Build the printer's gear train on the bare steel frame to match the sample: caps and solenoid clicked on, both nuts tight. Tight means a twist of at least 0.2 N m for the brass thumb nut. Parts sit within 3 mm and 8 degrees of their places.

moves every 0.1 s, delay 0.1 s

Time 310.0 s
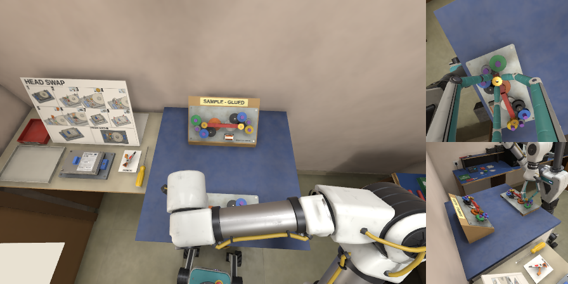C563 R492669270500600500571500571025t500481699i516510699m483510700e581587257

R499500500500438500500
R499499499500437500500i502501500m499500500e506531524
R499499499500436500500t500499500
R499499499500436500500
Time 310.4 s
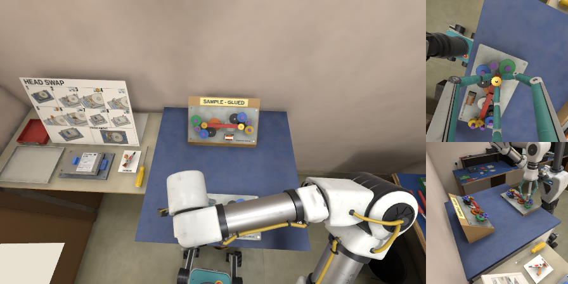C563 R492668269500600500502500600028t500480699i518511699m482510700e583597264

R499499499500436500500i501500500
R499500499500436500500e499531520
R499500499500436499500t500499500
R499499499500436499500
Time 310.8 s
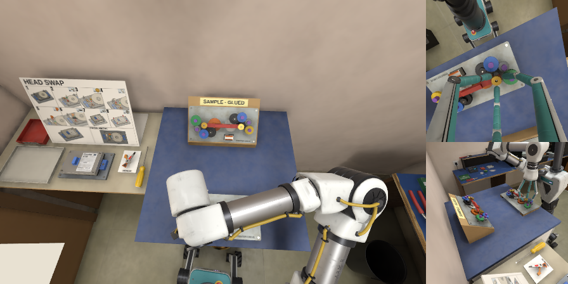C563 R491668268500600500431500572029t500479699i518511699m482510700e582608271

R499499499500436500500e497522512
R499499499500436500500e499516508
R499499498501436500500e502504501
R499500499500436500500e501507503
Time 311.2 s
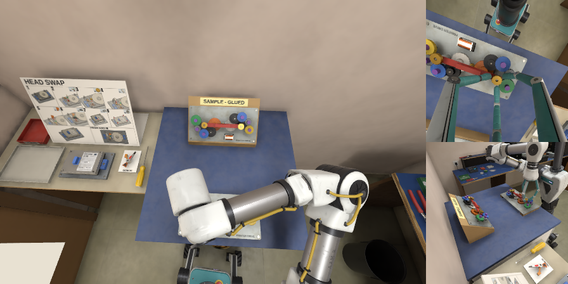C563 R492669270500600500400500502030t500478699i519511699m482510700e581615276

R499500500500436500500e502504501
R499499499500436500500e502503501
R499498499501436500500e501503501
R499499499501436500500e502502500
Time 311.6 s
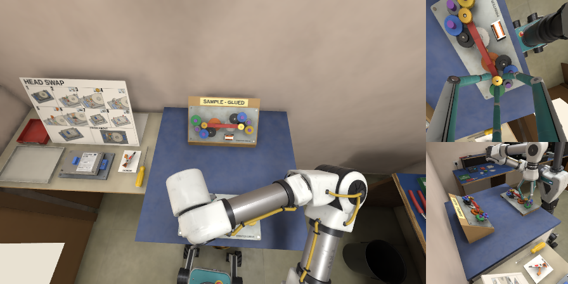C563 R492668269500600500428500431030t500478699i519511699m482510700e581614275

R499499500500436500500e502504501
R498499499500436500500e502502500
R498499498500436500500e502503501
R499500499500436500500e500505502
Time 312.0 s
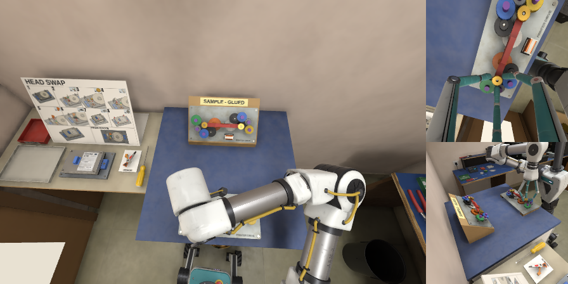C563 R492669270500600500497500400030t500478699i519511699m482510700e581615277

R499499499500436500500e502501500
R499498499501436500500e503498498
R499498499501436500500e503500499
R499499499501436500500e503500499
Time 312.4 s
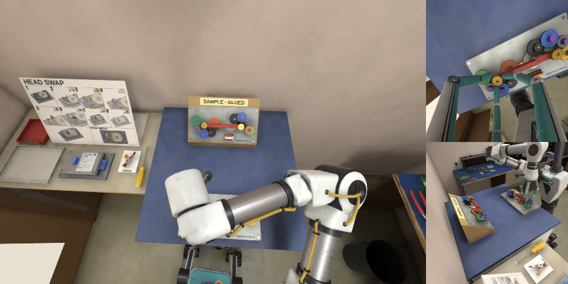C563 R492668269500600500569500427030t500478699i519511699m482510700e580614276

R499500500500439500500e502506502
R499500499500457500500
hold
hold
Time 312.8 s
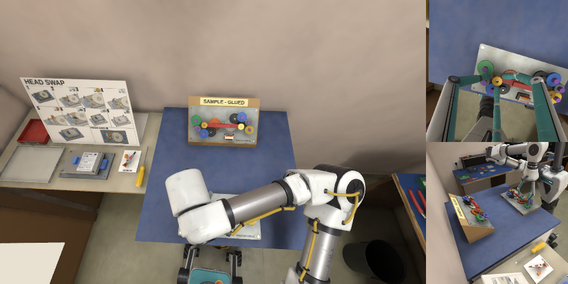C563 R492669270500600500597500475030t500478699i519511699m482510700e580616277

R499499500500499500500
hold
hold
Rt500502500i498499500m503499500
Rt500504500i496498500m505498500
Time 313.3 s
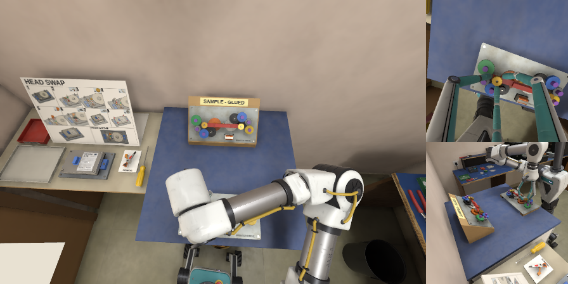C563 R492669270500600500597500476029t500478699i518511699m482510700e580616277

Rm505498500
Rt500504500i496498500m500500499
R499500499t500504500i497498500m500500499
Rt500501500i496498499m505497499
Rt500506498i491494496m513492496
Rt500508497i487493495m516491495
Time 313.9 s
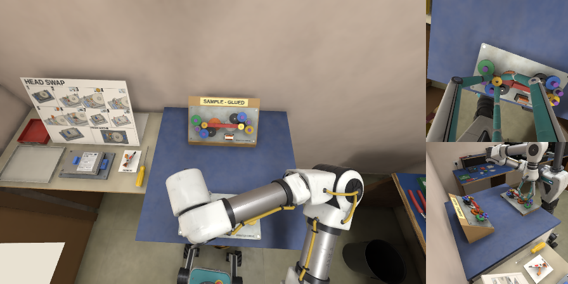C563 R492669270500600500597500476021t500483699i515508699m485509700e580616277

Rt500510496i486492494m516491494
Ri486493495
Rt500509497i486494495
Rm516491494
R498499499500504500500
R498499499500523500500
R499499499500544500500e508480488
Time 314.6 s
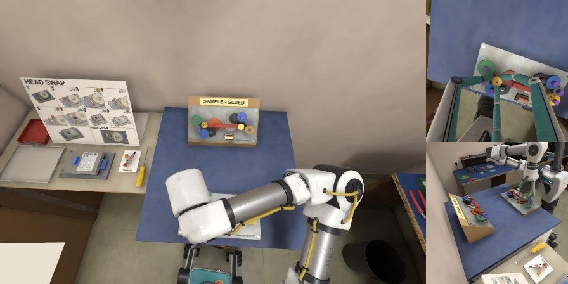C563 R492669270500600500595500468020t500484698i515507699m485509699e580615276

R499499499500560500500
R499499499500566500500i484495495e509470480
R498498499500568500500
R498498499500568500500e504469478
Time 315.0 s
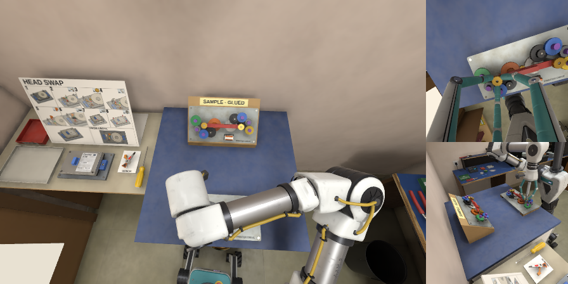C563 R492669269500600500547500412020t500484698i515508699m486509699e582604270

R498499499500568500500m513490495
R499499500500567500500t500510497i482494494m513489495e502469475
R498498499500567500500t500509497i483494494m512489495
R498498499500567500500
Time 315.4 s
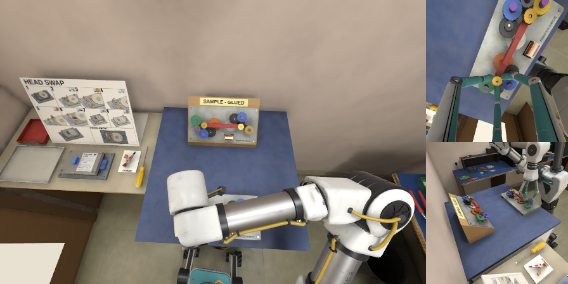C563 R492669269500600500467500406020t500484698i515508699m486509699e582593261

R498499499500568500500t500510497i482494494m514490494e499483484
R498499500500568500500t500512497i480493493m516489494e501493493
R498499500500568500500t500514496i479492492m518488493e501500499
R498498500500567500500t500515495i478491491m519487492e502502501
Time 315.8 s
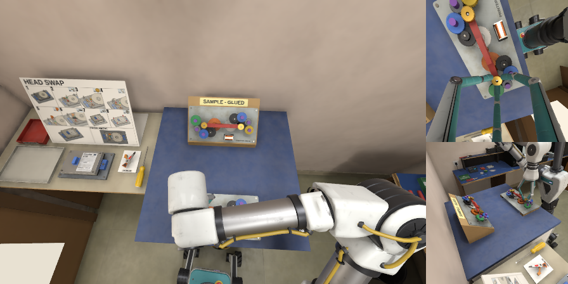C563 R491669269500600500408500461019t500483699i515508699m487508699e581588257

R498499499500567499500e501500500
R498498499500568499500e501501501
R498498499500568500500e502503502
R499498499500568500500e504502500
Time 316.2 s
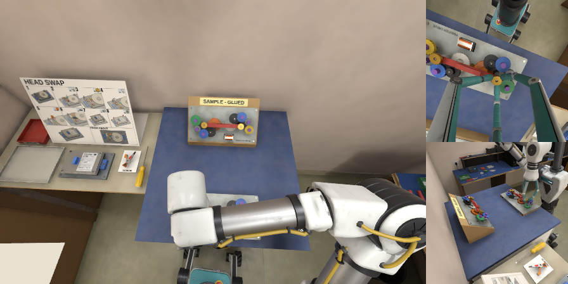C563 R491669269500600500409500541019t500483698i514507699m486508699e581588257

R499498499500567500500e503501499
R499498499500567500500e503503501
R498499499500568500500e503503502
R499498499500568500500t500512496i482494494m516489493e502501500
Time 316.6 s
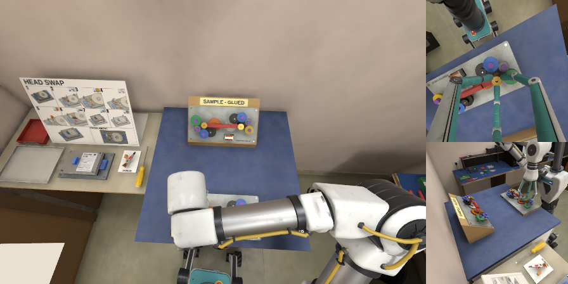C563 R492669269500600500468500595019t500483698i514507699m486508699e581588257

R498498499500568500500t500510497i484495495m514490495e502500499
R498498499500568500500t500512496i482493493m517489493e501501500
R499498500500568500500t500514496i481491493m519488492e501502501
R499498499500564500500t500512496i483492493m518489492e502499498
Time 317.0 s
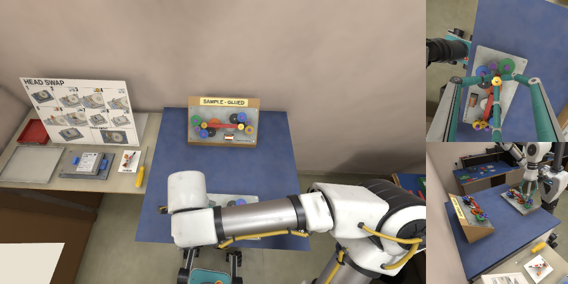C563 R491669269500600500548500588020t500484698i513508699m485508700e581588256

R499499499500544500500t500510497i485493495m516490494
R499498499500523500500t500509497i486494495m515491494
hold
hold
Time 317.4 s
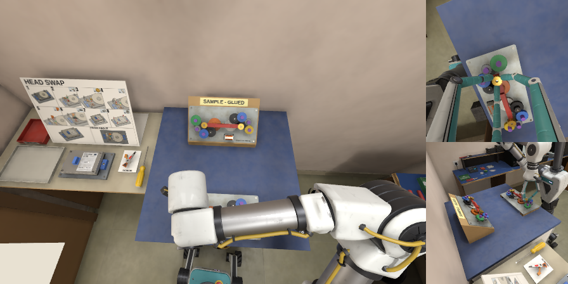C563 R492669269500600500578500562020t500484698i514508699m485508700e581587255

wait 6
Rt500505499i493497498m507495498
Rt500501500i500500501m500500501
Rt500499500i501501500m499500500
Rt500498500i501501500m499501500
Rt500498500i501501499m499501499
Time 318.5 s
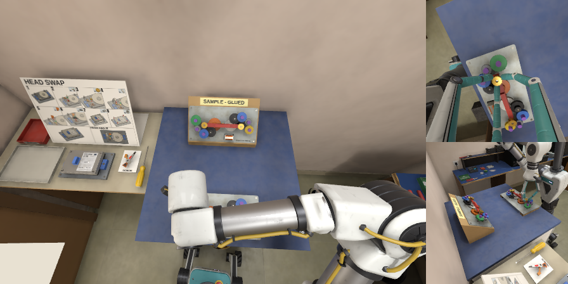C563 R492668270500600500578500562025t500481699i516509699m483510700e581587255

Rt500498499i502501499m499501499
Rt500499500
Ri502501500m498501500
Rt500499501
Ri501501501
R499499499500488500500t500499501
R499499499500468500500t500499500i501500500
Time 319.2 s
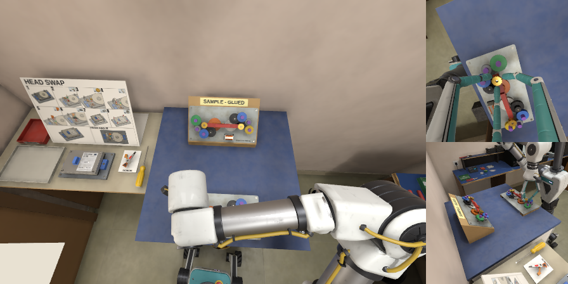C563 R492668269500600500578500562029t500479699i518511699m481511700e581587256

R499500499500449500500t500499500
R499500499501440500500
R499499499500438500500e503531524
R499499499500437500500
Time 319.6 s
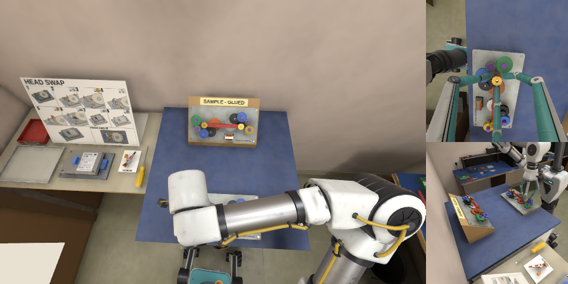C563 R492669269500600500530500595030t500478699i519511699m481511700e583597264

R499499499500437500500
R499499499500437500500
R499499499500437500500e498531520
R499499499500437500500
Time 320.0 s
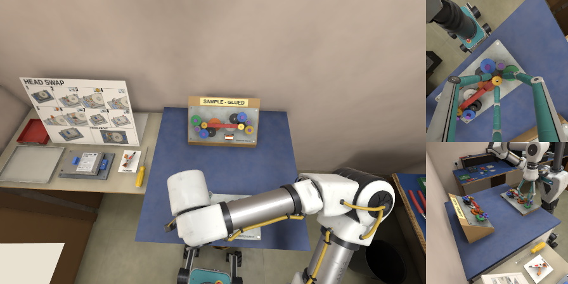C563 R492668269500600500455500589030t500478699i519511699m481511700e582607271

R498500499501437500500
R499500499501437500500e498519510
R499500499500437499500e498511506
R499498499500437499500e500502501
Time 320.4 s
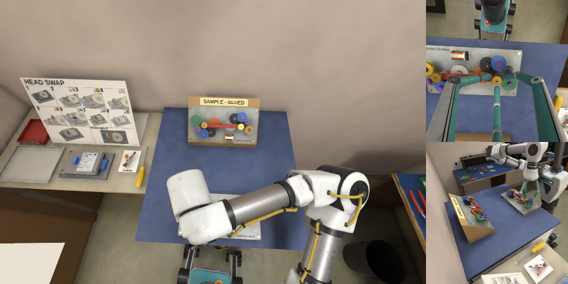C563 R492668269499600500405499532030t500478699i519511699m481511700e581614275

R498498499500437500500e501503501
R498499499500437500500e502503501
R499500499500437500500e502502500
R499499499501437500500e501504501
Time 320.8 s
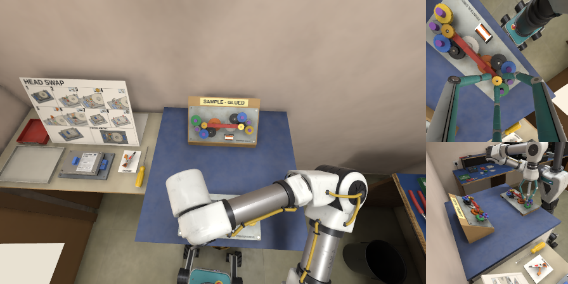C563 R492668269500600500410500457030t500478699i519511699m481511700e580615275

R499499499501437500500e502502500
R499500499500437500500e503500499
R499499499500437500500e502502500
R499498499500437500500e503500499
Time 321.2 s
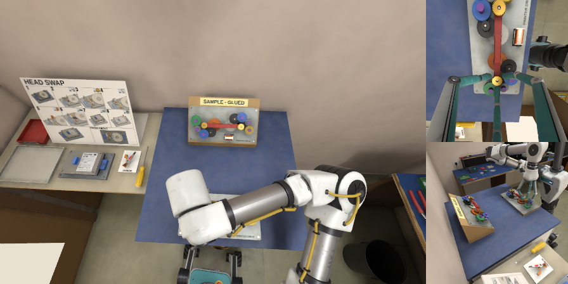C563 R492668269500600500465500406030t500478699i519511699m481511700e581614275

R499499499500437500500e502500499
R499500500500437500500e502502500
R498499499500437500500e502501500
R498499498500437500500e502505502
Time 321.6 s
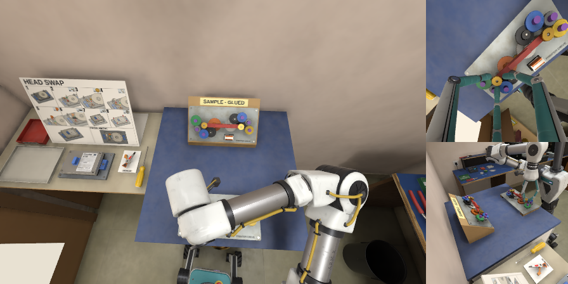C563 R492668269500600500540500408030t500478699i519511699m481511700e581614275

R499499499500437500500e503502500
R499499499500437501500e502511504
R499499499500448501500
R499500499500469500500
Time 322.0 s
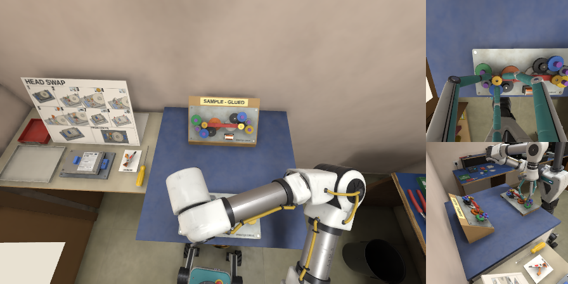C563 R492669270500600500592500462030t500478699i519511699m481511700e580617278

R499500500501487500500
hold
hold
hold
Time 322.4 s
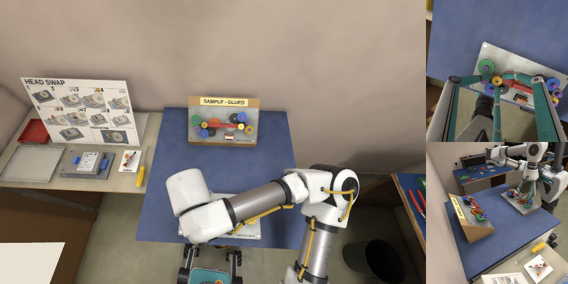C563 R492669270500600500598500480030t500478699i519511699m481511700e580619278

hold
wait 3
Rt500504500i496498500m505497500
R499500499
Rt500504500m505497500
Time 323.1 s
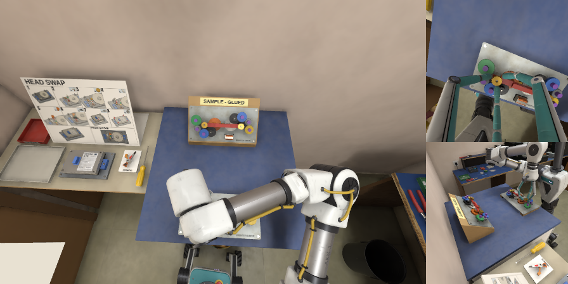C563 R492669270500600500598500480026t500480699i517510699m483510700e580619278

Rt500504500i496498500m501499499
Rt500504498i495497498m507496497
Rt500508497i489494496m512493495
Rt500511496i486492494m516490494
Ri487493495
hold
Rm514491495
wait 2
R499499499500513500500
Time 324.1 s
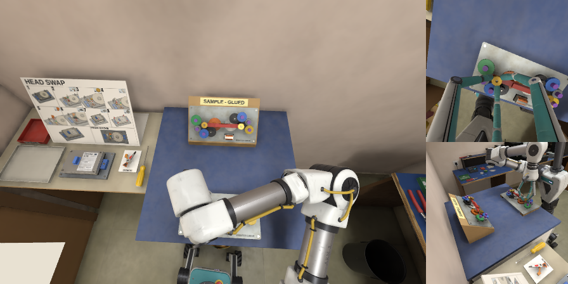C563 R492669270500600500598500480020t500483699i514508699m486509699e580619278

R499499499500535500500e507485491
R499499499500554500500
R499499499500564500500e508468481
R498499499500567500500i486495496m513489495
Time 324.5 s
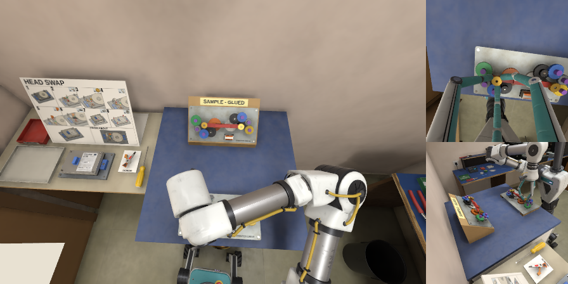C563 R492669269500600500580500440020t500483699i515507699m486509699e582611273

R498498499500568500500e506467478
R498499499500568500500
R499499499500568500500e503469477
R499499499500568500500
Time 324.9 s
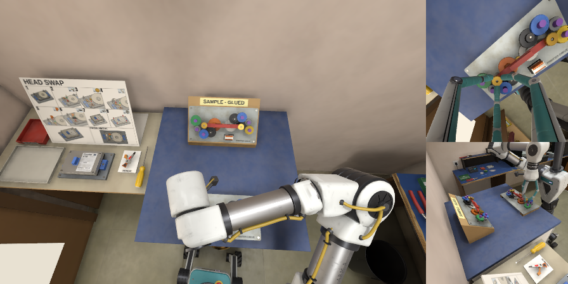C563 R492669269500600500510500401020t500483699i514509699m486508699e583599266

R499498499500568500500e501469474
R499498499500567500500
R499498499500567500500i487493495m514491495e501482483
R499499499500568500500e500493493
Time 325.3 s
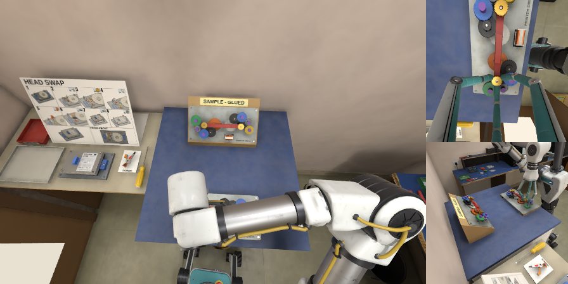C563 R492669269500600500434500425020t500483699i514509699m485508699e582589258

R499499500500568500500m515492495e502500499
R499499499500568500500i486492494m516491494e501500499
R499498499500568500500t500512496i484491493m518489493e502501500
R499498499500568500500t500510497i485493494m515490494e502502501
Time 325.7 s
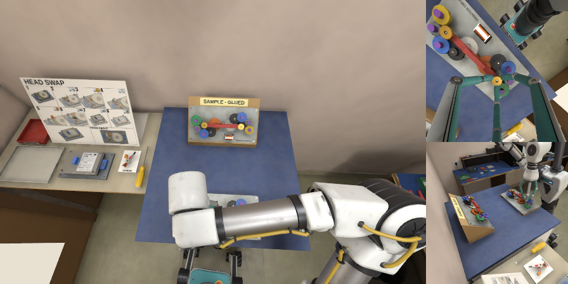C563 R492669269500600500400500498020t500483699i514508699m486509699e582588257

R499498499500568500500t500512496i483492493m517489493e502502501
R499499499500568500500t500514495i481490492m519488492e501501500
R499499499500568500500t500512496i484491493m517489493e501501500
R499498499500568500500t500513496i482490492m519488492e502502501
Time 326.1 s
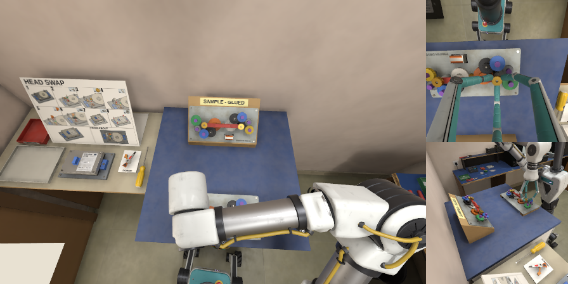C563 R492669269500600500431500573019t500484698i514508699m486509699e582588256

R499498499500568500500t500514496i480489492m520487492e502502501
R499498499500568500500e501500499
R499498499500568500500e502502501
R499498499500568500500t500511496i483491493m517489493e502504503
